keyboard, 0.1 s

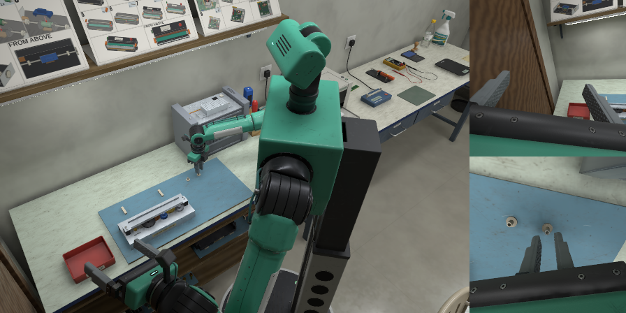R -145 1224 1293, 0 100 0, 53 0 85, 20. L -228 655 429, -80 7 59, 57 38 73, 110. Base. Camera 1278, 1 66 75, 100 -2 0

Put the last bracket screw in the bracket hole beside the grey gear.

R> a1 f5
